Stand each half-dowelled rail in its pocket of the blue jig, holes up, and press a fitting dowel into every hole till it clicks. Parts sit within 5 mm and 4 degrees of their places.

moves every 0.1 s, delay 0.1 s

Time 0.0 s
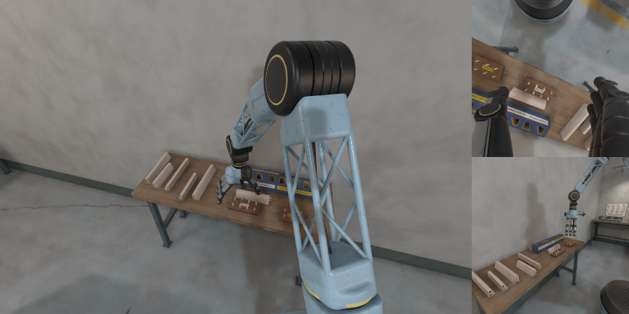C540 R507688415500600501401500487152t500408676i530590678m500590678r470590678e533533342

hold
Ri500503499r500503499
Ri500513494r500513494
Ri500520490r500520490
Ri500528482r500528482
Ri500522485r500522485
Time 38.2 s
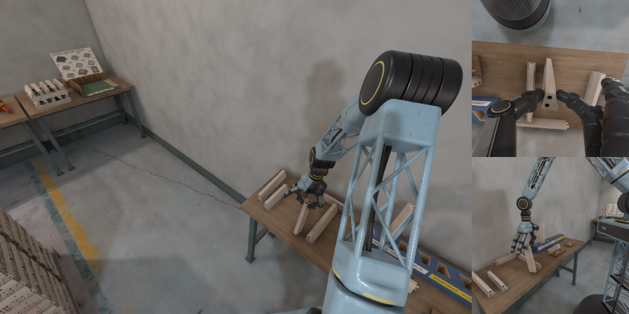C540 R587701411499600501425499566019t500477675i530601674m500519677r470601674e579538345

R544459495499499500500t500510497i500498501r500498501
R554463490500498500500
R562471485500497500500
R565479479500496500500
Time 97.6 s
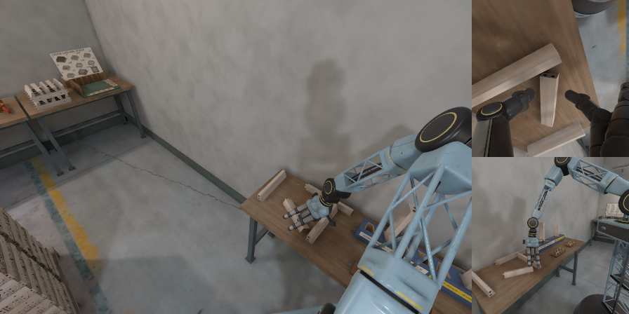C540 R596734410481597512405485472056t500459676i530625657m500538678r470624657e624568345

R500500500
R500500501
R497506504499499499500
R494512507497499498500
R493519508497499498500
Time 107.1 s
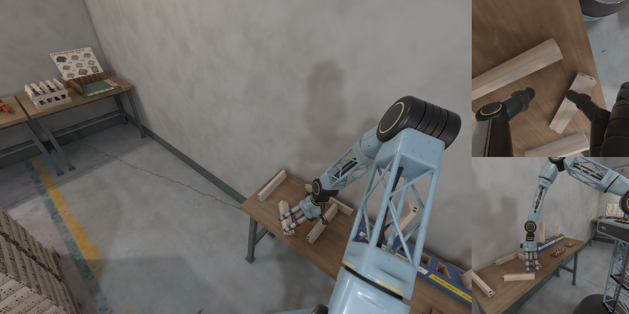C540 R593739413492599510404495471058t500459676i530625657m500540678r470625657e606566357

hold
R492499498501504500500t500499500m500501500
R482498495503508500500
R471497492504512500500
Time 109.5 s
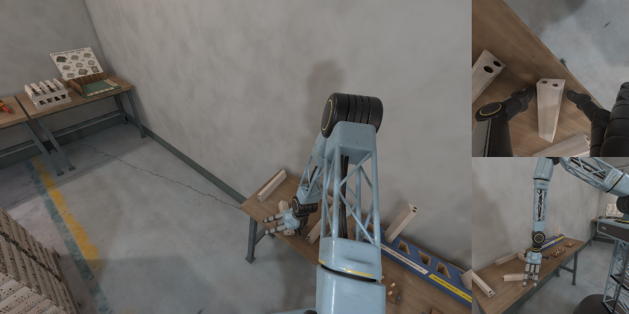C540 R573749408497598522400497500059t500458675i530625657m500541678r470625657e574568372

hold
hold
R499502500t500502501m500497500
R499501500t500504501m500495500
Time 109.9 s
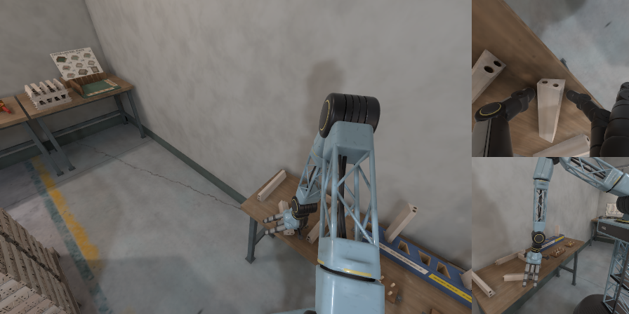C540 R573749408497598522400497500059t500458675i530625657m500541678r470625657e573568372

hold
Rt500505500m500495500
Rt500505500m500495500
Rt500506500m500495500
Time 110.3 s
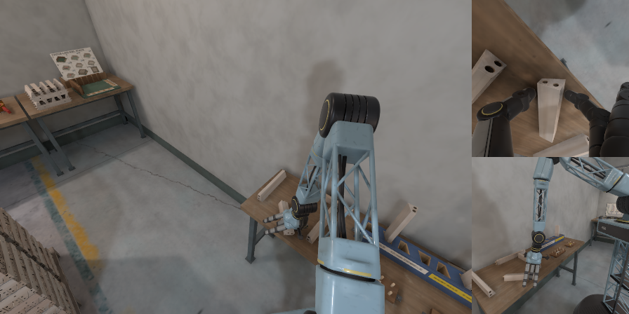C540 R573749408498598522400498500053t500460676i530625657m500536678r470625657e573568372

Rm500495500
Rt500506500m500495500
Rt500506500m500501500
Rt500504499m500496499r500499501
Rt500508498i500496503m500489497r500494505
Rt500512497i500492507m500481495r500493506
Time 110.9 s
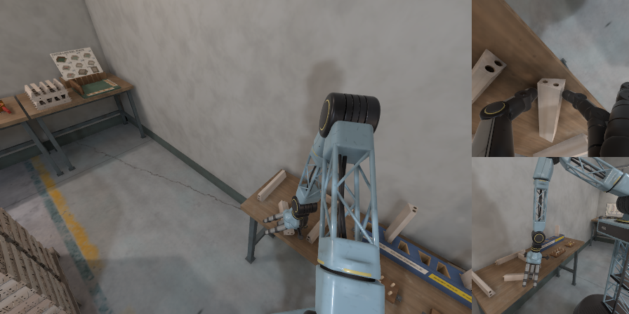C540 R573749408497598522400497500045t500464676i530624658m500532678r470624658e573568372

Rt500512497i500490508m500481495r500493506
Rt500513497i500492506r500492506
Ri500493505r500492506
R499500499i500492505r500492506
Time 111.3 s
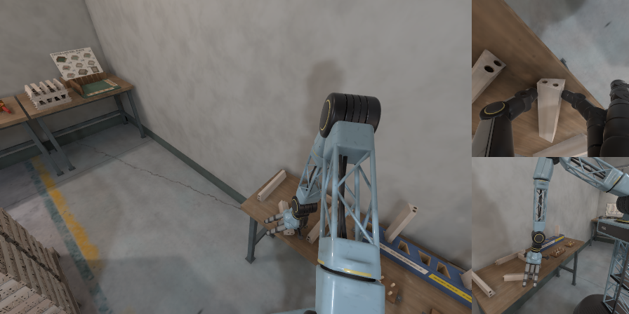C540 R573749408497598522400497500043t500464676i530613666m500530678r470615665e574568371

R499499500i500492505m500482495r500492505
R500497500i500493504r500492505
R500494501i500493504r500493504
R500491501499500501500i500494503r500493504
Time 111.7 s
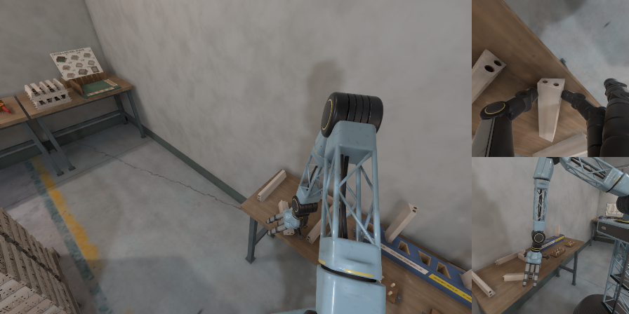C540 R573748408497598522400497499041t500466676i530604672m500530678r470605672e575567371

R500488502
R501485503499501500500i500496502r500495502
R499483504i500496502
R499482504499500500500r500497501
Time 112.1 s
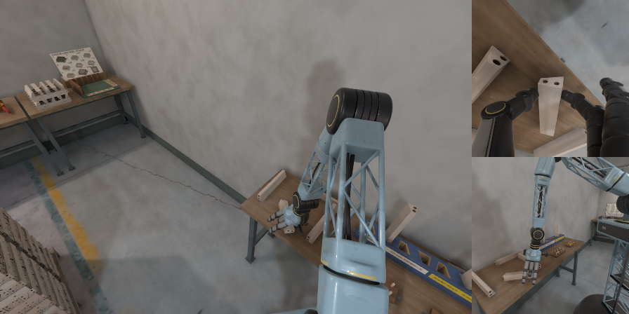C540 R573742409496598521400496500039t500466676i530599675m500529678r470598675e576563367

R501481505499500500500i500497501r500496502
R501481506498500500500
R500482507
R499484507499501500500
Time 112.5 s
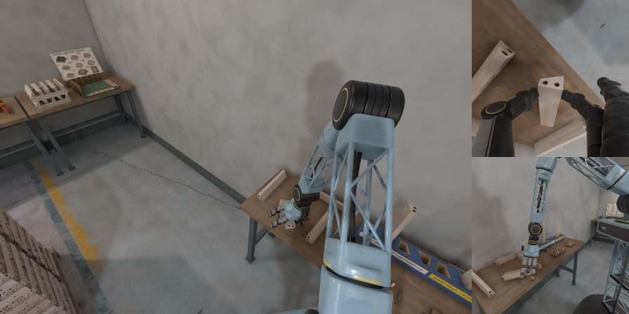C540 R573734411496598519400496500039t500467676i530595676m500529678r470595676e578557363

R500487506
R500491504
R500495502
hold
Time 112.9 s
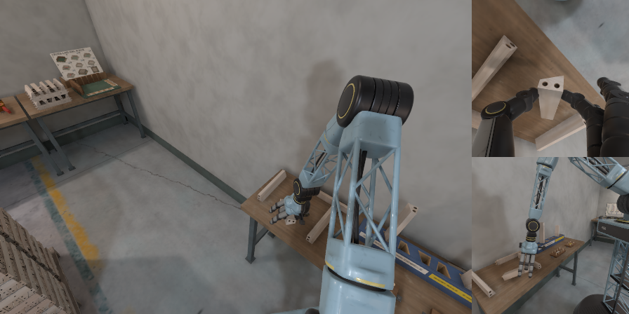C540 R573731413497598518400496501038t500467676i530595676m500528678r470595677e578555361

hold
hold
R500498501499500500500
R500495503497500500500
R501488507494500500500
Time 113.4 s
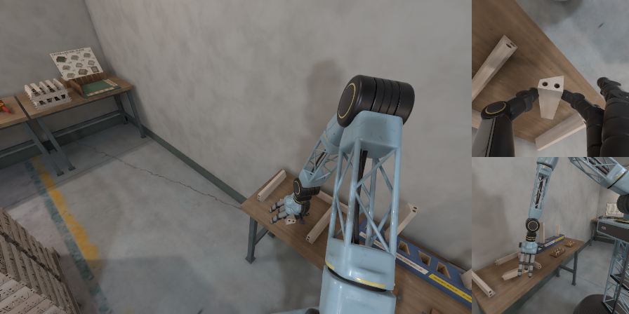C540 R573730413497598517400496501038t500467676i530595676m500528678r470595677e579554360

R501482511491500500500
R500475517488500500500
R500472522485500501500
R501472527483500501500e504510507
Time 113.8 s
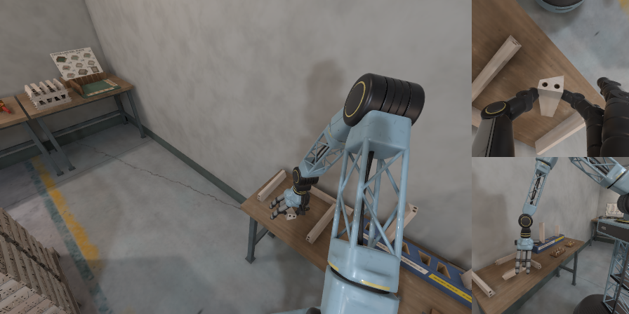C540 R573722418497600504400497502038t500467676i530595676m500528678r470595677e583554359

R502475529483501500500e499517514
R500477531482501500500e496525520
R500479533482501500500
R501483534482500500500
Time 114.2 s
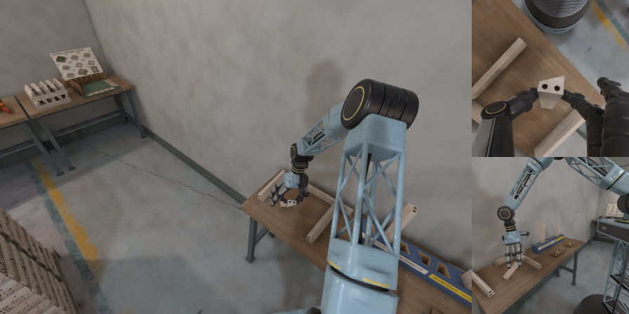C540 R574713428496598483400497503038t500467676i530595676m500528678r470595677e583559363

R500487534483500500500
R500491529485500500500
R500494523488500500500
R500495514493500500500
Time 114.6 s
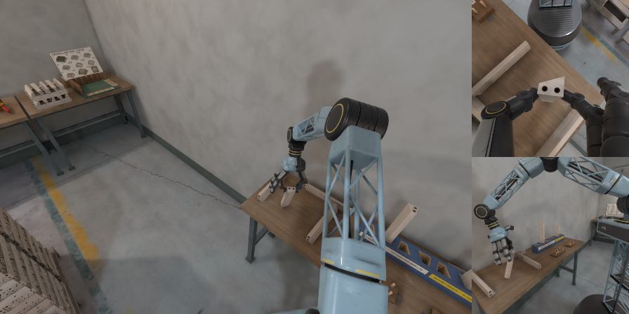C540 R574707440495592460400497504038t500467676i530595676m500528678r470595677e580576374

R499494506
R500492500
R500493499
R500495500
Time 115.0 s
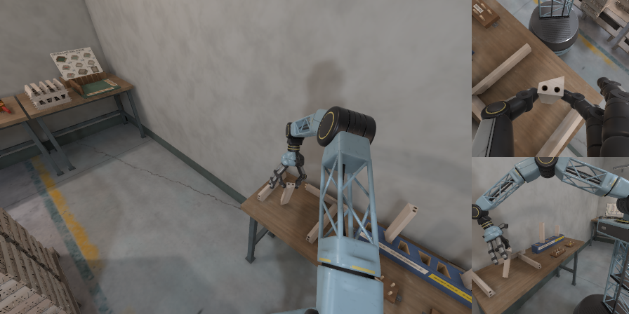C540 R574704444495589455400497504038t500467676i530595676m500528678r470595677e579581377

R500497500
R500497500
hold
hold
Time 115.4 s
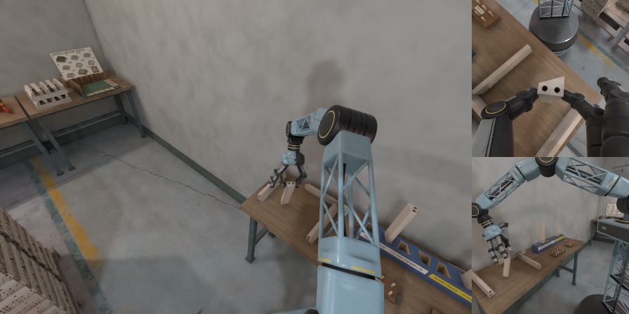C540 R574703443495589455400497504038t500467676i530595676m500528678r470595677e579581377

hold
R500495500
R500489500
R501483500
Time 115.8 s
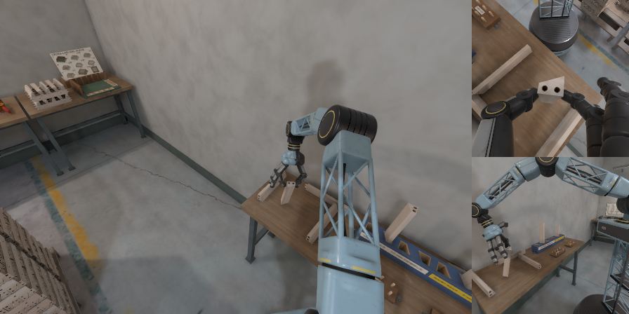C540 R574701443495589455400497504038t500467676i530595676m500528678r470595677e578579376

R503481498
R507484494500499499500
R513488489500497499500
R521491482500495499500
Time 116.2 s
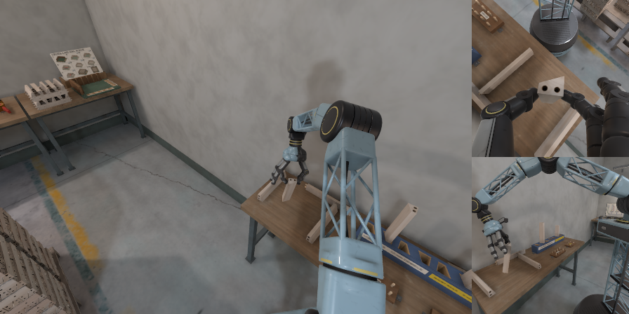C540 R575696442496589455400497504038t500467676i530595676m500528678r470595677e579576374

R529492475500494499500
R536491470500494498500
R539490468500493498500
R540490467499492499500
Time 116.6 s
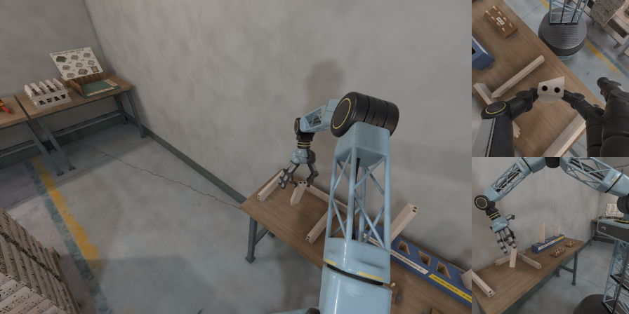C540 R586692433501589455400499496038t500467676i530595676m500528678r470595677e583567368

R540490466499492499500
R541491466500492499500
R541490466500492499500
R541490467499492499500
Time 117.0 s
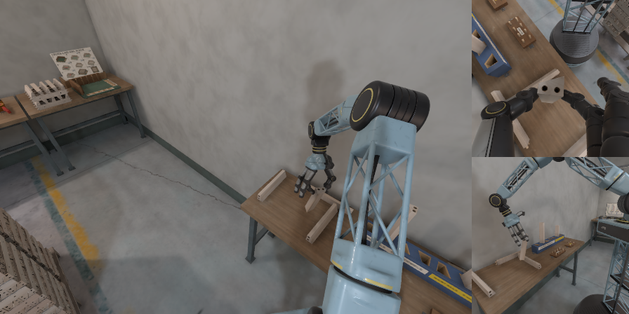C540 R603689419507589456401501485038t500467676i530595676m500528678r470594677e589557359

R541490467499492499500
R540490466499492499500
R540490466499492499500
R540490466498492498500
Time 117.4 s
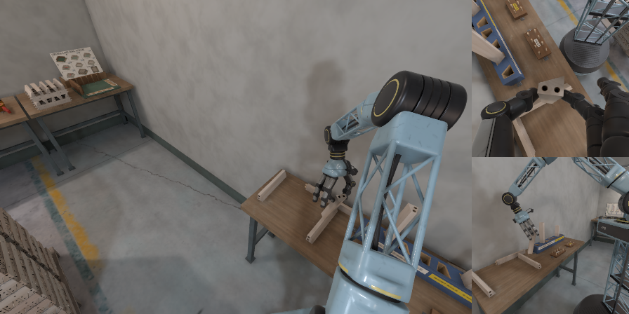C540 R622685404514589456404502472038t500467676i530595676m500528678r470594677e595547348

R540490467498492498500
R540490467498492499500
R541490467499492499500
R542491467499492499500
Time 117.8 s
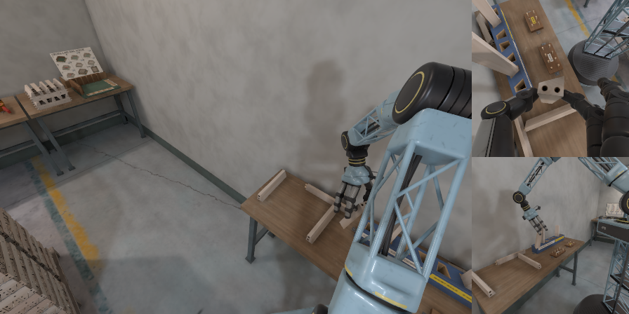C540 R636681392520588456407503463038t500467676i530595676m500528678r470594677e597543341

R542491468498492499500
R543492469498492499500
R544494471498492499500
R544494472498492499500
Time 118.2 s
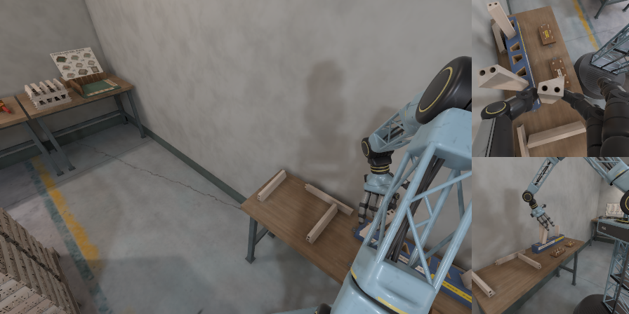C540 R654678379526587457412502452038t500467676i530595676m500528678r470594677e601539333

R545496473498492498500
R547498475497492498500
R548499477497492499500
R549501479497492499500
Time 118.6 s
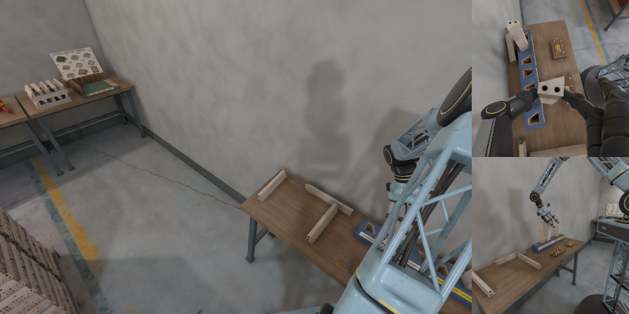C540 R675676367533584457419502441038t500467676i530595676m500528678r470594677e608538327

R549502480497491499500
R549504482497491499500e521509493
R550505484497491499500
R550508484497492499500
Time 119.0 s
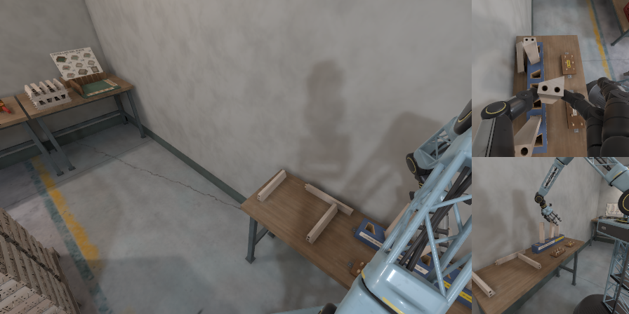C540 R693677359537583458426499433038t500467676i530595676m500528678r470594677e614541325

R549508486497492499500
R543508489498493499500
R535506491498494499500
R523504494499495499500
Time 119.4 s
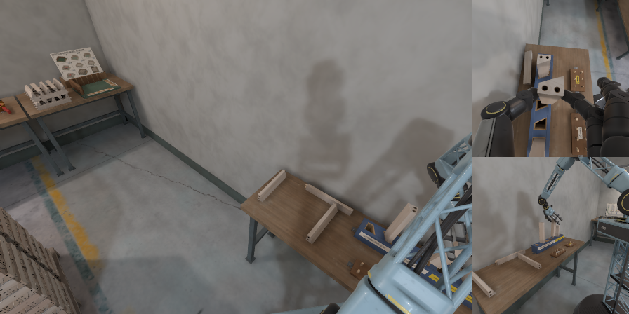C540 R713681353542581458433496426038t500467676i530595676m500528678r470594677e623547323

R513502497
R505501498500499499500
R503500499
R501500500500499499500
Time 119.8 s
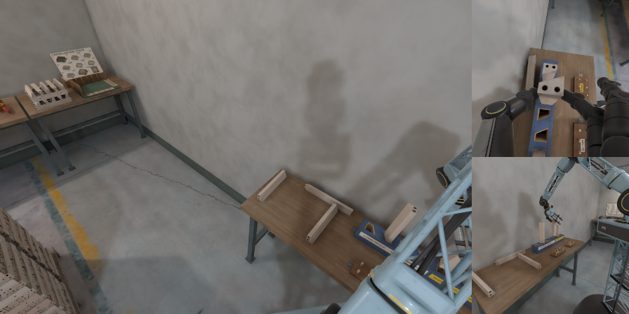C540 R720682351544580459437495423038t500467676i530595676m500528678r470594677e626550323

R500499500
hold
hold
R501501500
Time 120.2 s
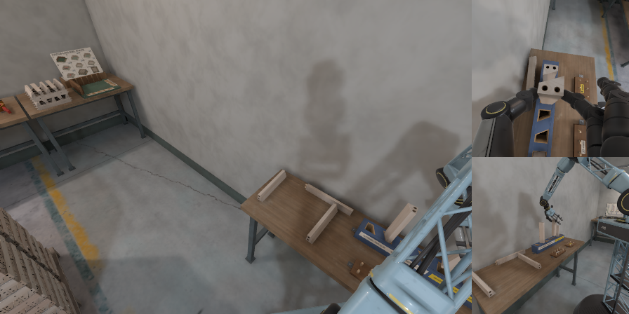C540 R720682351545580460437496422038t500467676i530595676m500528678r470594677e626549323

R502502499
R504505498
R505508497500499500500
R504510497
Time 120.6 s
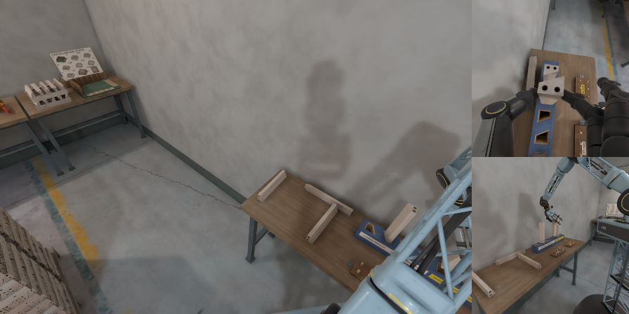C540 R721684351545580460437496422038t500467676i530595676m500528678r470594677e627551324

R503510498
R501510499
R500510500
R500510500
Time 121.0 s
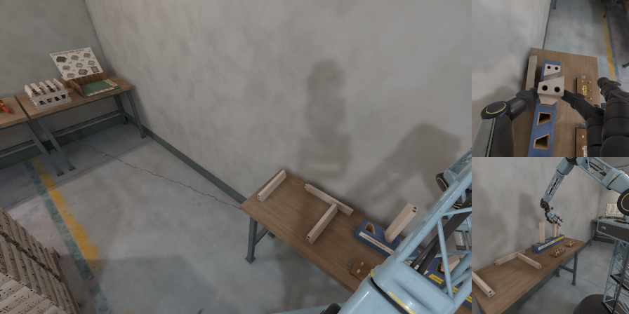C540 R723688350545580460438496422038t500467676i530595676m500528678r470594677e628553324

R499509500500500499500
R497507503499500498500
R493506506497500496500
R491508507496500495500
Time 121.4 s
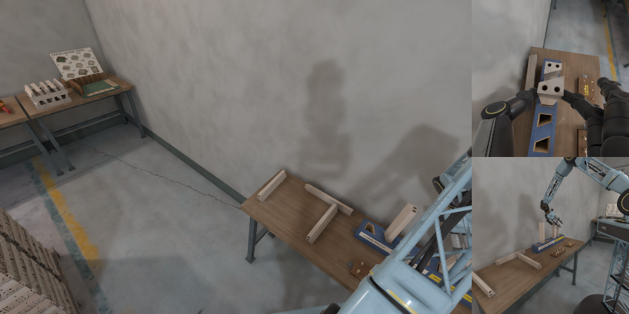C540 R722691351547578459438496422038t500467676i530595676m500528678r470594677e628555328

R492509506496500496500
R496506503497500497500
hold
R499499500
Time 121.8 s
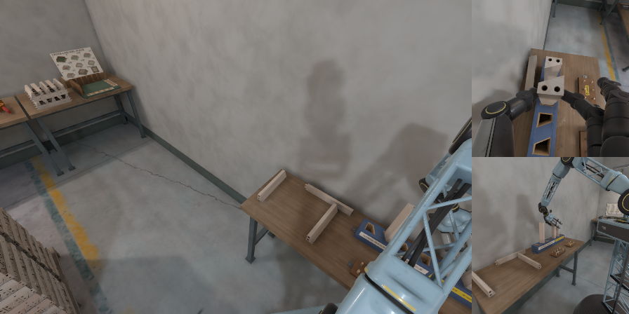C540 R720694353550574456437496422038t500467676i530595676m500528677r470594677e626557333

hold
R499501500
R499507500
R500515500e507510502
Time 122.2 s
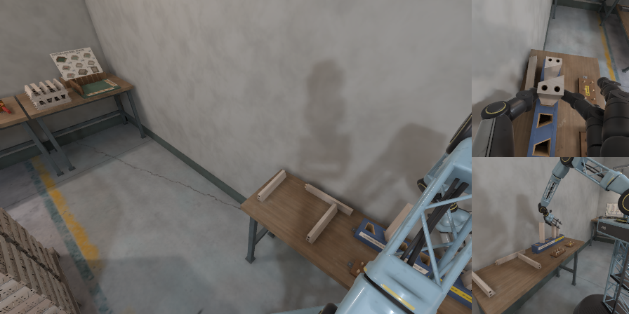C540 R720694353551574456437496422038t500467676i530595676m500528677r470594677e626558333

R500521500
R500522499
R499518500
R499513500t500508498i500499500m500488496
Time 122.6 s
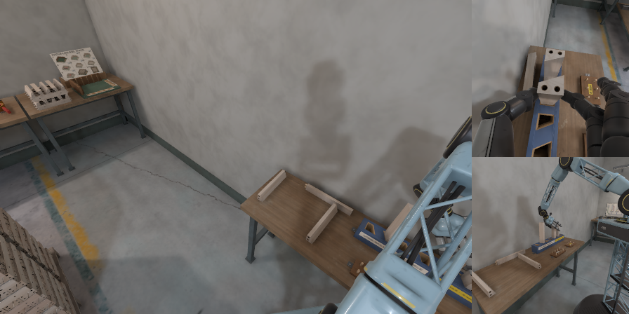C540 R720702353551574455437496422038t500467676i530595676m500528677r470594677e628562335

R500507500t500503499m500496499
Rt500499500i500501500m500501500
Ri500501500
Rt500499500
Rt500499500m500501500
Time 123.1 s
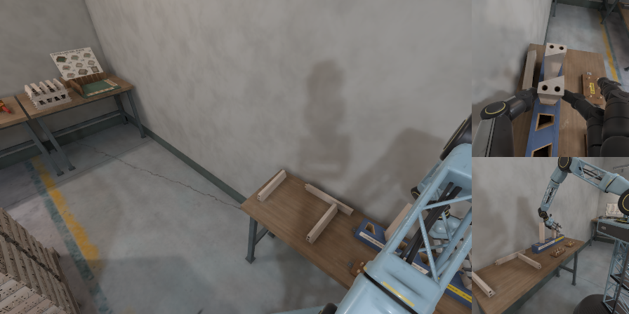C540 R720705353551574455437496422041t500465676i530596676m500530678r470594677e629565337

Rt500497500m500503500
Rt500492500i500509495m500509500r500510495
Rt500493500i500517490r500517491
R500499500t500496500i500519489r500523486
Ri500519487m500502500r500519487
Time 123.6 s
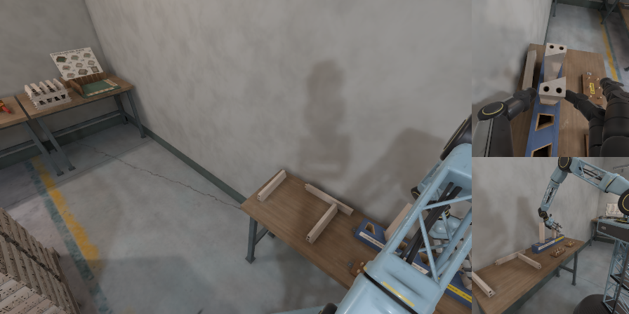C540 R720705353551574455437496422055t500459676i530606670m500538678r470606671e629565337

Ri500513490
Ri500509493r500508493
Ri500505496
Ri500503498r500504497
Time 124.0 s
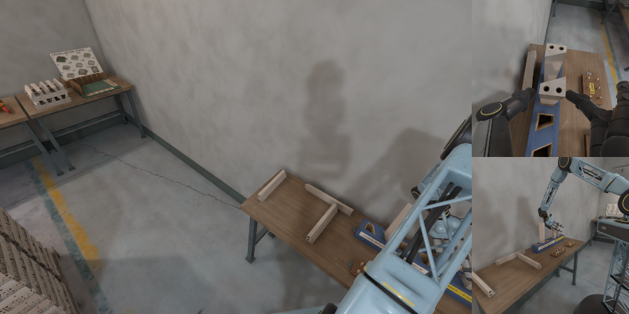C540 R720705353551574455437496422056t500459676i530623658m500539678r470622660e629565337

R500499500
R500496500
R500488500
R499479500
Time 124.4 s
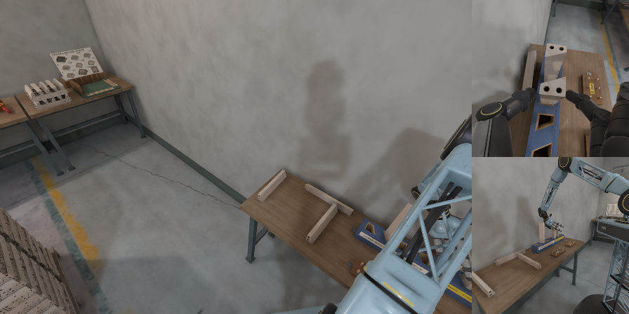C540 R720704353551574455437496422056t500459676i530624657m500539678r470625657e628563336

R499471500
R497469500501500500500
R491476502504502500500
R480486504508505499500
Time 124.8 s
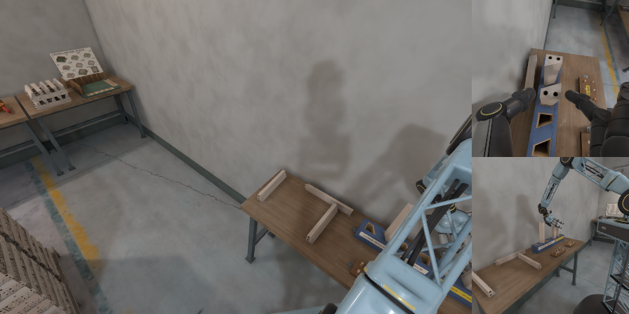C540 R719693353551574456437497422056t500459676i530624657m500539678r470625657e625555332

R463495507515510498500
R448501510520514497500
R438507512523517496500
R434514514524519497500t500501500m500499500e472478500
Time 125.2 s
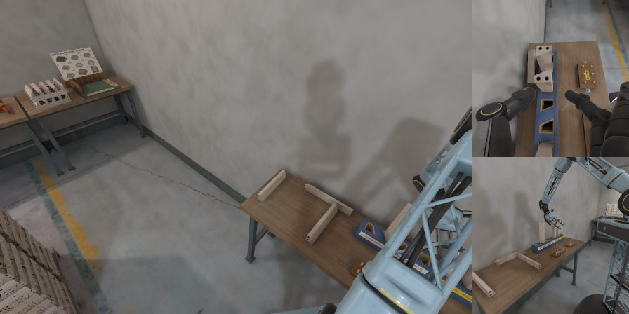C540 R706691356549580465429513431056t500459676i530624657m500539678r470625657e618548330

R433520515523520498500t500505500m500495500e474484503
R434523515522520500500e473489509
R437524516521519501500e471493514
R440523516520519501500t500505500m500496500e470496518
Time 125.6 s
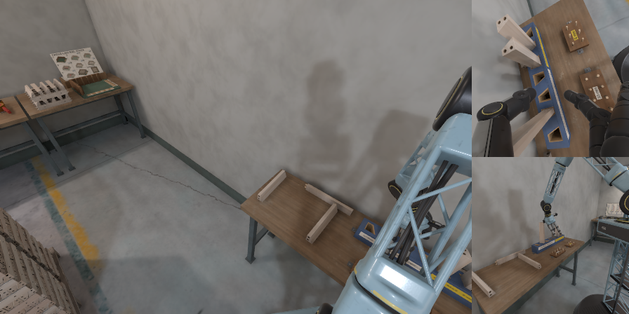C540 R679698362545587480415535461050t500462676i530624657m500535678r470625657e605541332

R447521513518517501500t500503500m500496500r500499501
R455518512515514502500t500501500m500500501r500500499
R460516511513512502500m500500501r500500499
R465514509511511502500t500505499i500499501m500493498r500499501e475503516
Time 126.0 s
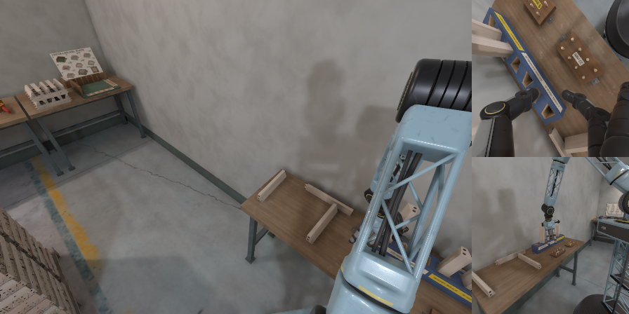C540 R655708369540591494408540495043t500465676i530625657m500532678r470624658e589540343

R471511507509509502500t500501500i500500499m500498499r500501499e478504514
R477509506507507502500t500503500i500499500m500494499r500499501e477505515
R479509506507507502500t500499501i500500499m500503501r500501500e469507519
R478509506506507502500i500505496e463510522
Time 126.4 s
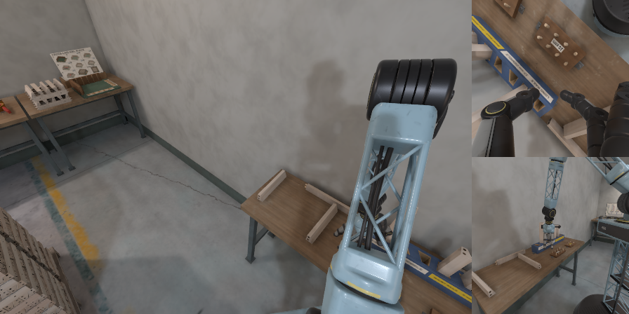C540 R645712372538593500408537510038t500467675i530622660m500529677r470624657e581542348

R478509506506507501500t500499500i500505496e457513524
R476510507507508501500e452516525
R470512508509509502500e452518523
R467512509510510503500e455517519
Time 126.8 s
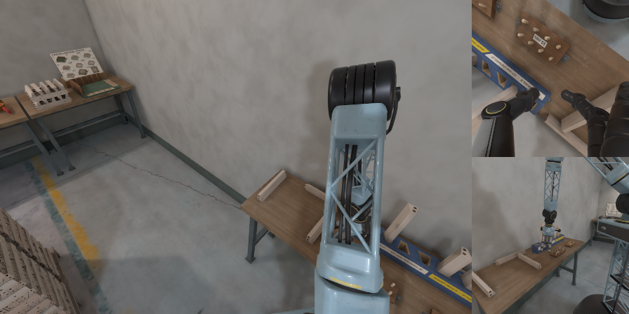C540 R634717375535593506409533526041t500467676i530624658m500531678r470624657e560549359

R466513509511511503500e458518517
R458518512513514504500e454521516
R446523516516517506500e449525516
R439525517517519508500e450526514
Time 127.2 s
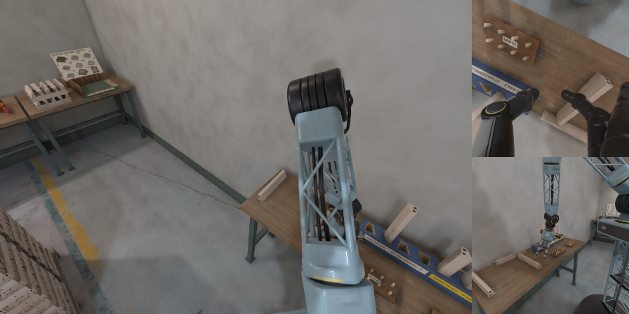C540 R620722379533593514413524544041t500467676i530624657m500531678r470624658e546554364

R440524517517519508500e455524511
R452520514514515507500e467520508
R466516510510510506500e479515506
R483512508506506504500e492512506
